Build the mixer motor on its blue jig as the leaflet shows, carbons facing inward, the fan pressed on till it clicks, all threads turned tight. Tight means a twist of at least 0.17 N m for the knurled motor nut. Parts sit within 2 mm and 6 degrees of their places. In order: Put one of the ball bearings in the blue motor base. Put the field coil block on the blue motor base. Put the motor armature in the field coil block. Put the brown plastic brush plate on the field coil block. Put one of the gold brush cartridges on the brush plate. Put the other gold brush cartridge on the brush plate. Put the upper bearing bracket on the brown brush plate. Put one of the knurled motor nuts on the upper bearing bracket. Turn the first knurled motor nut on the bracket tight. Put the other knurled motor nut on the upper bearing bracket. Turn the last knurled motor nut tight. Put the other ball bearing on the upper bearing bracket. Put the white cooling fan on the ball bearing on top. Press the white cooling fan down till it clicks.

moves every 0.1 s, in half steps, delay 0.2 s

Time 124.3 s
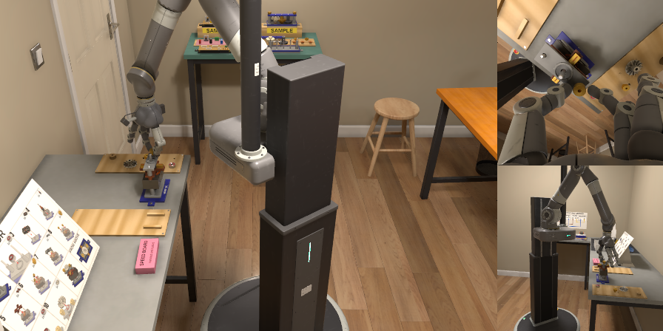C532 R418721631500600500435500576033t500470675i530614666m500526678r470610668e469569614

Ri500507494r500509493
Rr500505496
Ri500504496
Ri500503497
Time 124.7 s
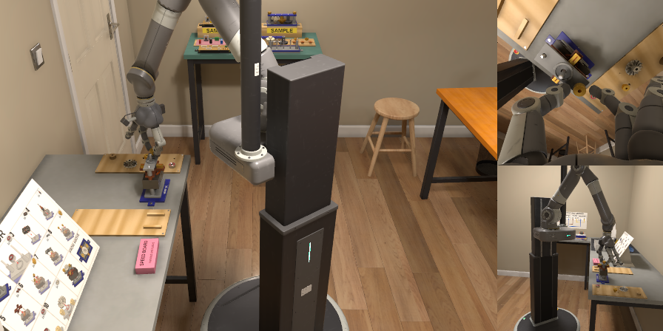C532 R418721631500600500435500576034t500470675i530620661m500527678r470623658e469569614

Rt500499500i500505496
R500500500500492500500t500502500i500504496m500496499
R500500500500482500500t500510498i500502499m500484495r500497503
R500500500500466500500t500503499i500503497m500493498r500499500
R500500500500450500500t500512496i500500499m500483494r500497503
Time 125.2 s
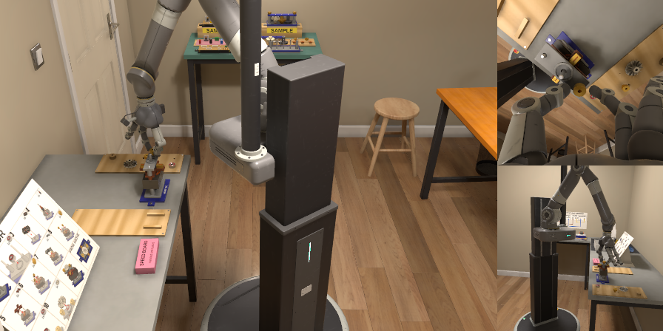C532 R418721631500600500432500573031t500471675i530621660m500525677r470625657e469569615

R500500500498454501500t500497502i500503497m500507503r500502498
R500498500498468501500t500496502m500509503
R501498502500482500500t500495502m500511503
Rt500498501m500504501
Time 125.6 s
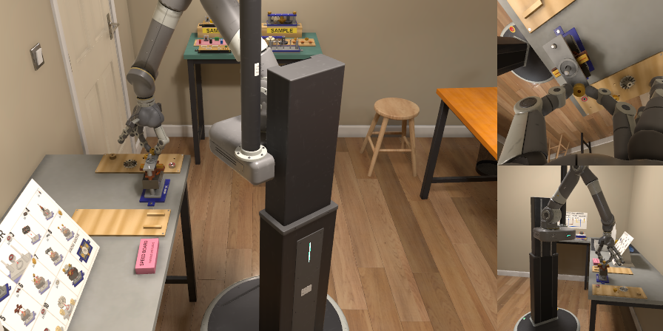C532 R417721631500600500411500546027t500473675i530623658m500523678r470623658e471569618

Rm500499500
hold
Rt500501500
hold
Rt500506500m500494500
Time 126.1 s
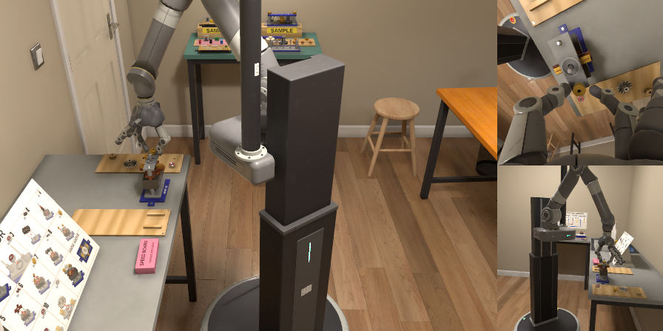C532 R417721631500600500410500544032t500472676i530624657m500526679r470624657e471569618

hold
Rt500506500m500494500
Rt500501499m500494499
R500500500m500494499
Rt500514495i500498502m500480492r500498502
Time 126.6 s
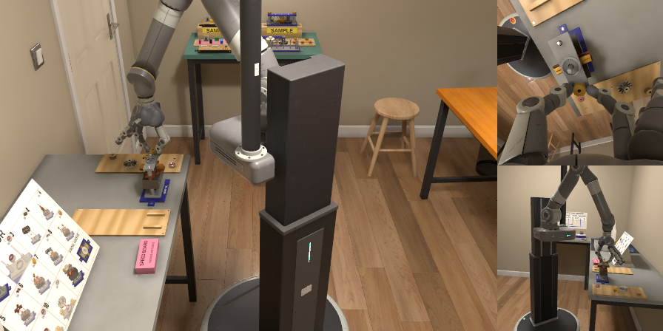C532 R418721631500600500410500544022t500475677i530624657m500520679r470624657e471569618

Rt500531486i500494505m500459477r500493506
Rt500544475i500493506m500444457
Ri500492506m500443457r500492506
Ri500492506m500443457r500492506
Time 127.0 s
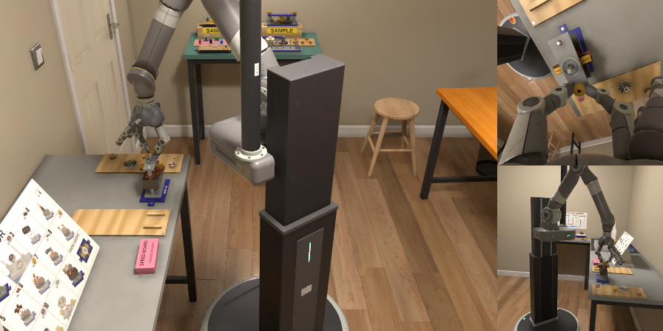C532 R418721631500600500410500544017t500478675i530619661m500518678r470619662e471569618

R500498500500506500500i500492506r500492506
R500498500500520500500i500492505r500492505
R498498501500532500500i500492505r500492505
R498498501500536500500i500492505r500492505
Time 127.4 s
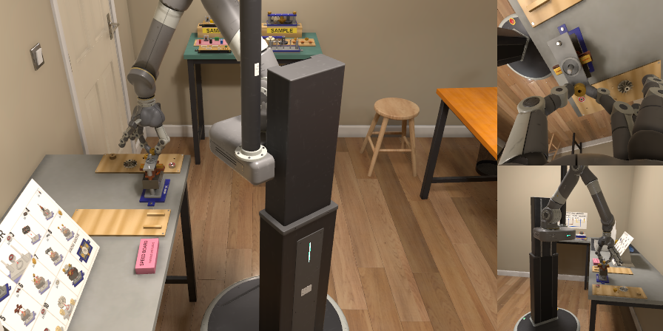C532 R418721631500600500415500552017t500478675i530608669m500518678r470609669e471569618

R500498503500534500500i500492505r500492505
R504498505500526497500i500492504r500493504
R504498505499518498500
R505498506500514500500
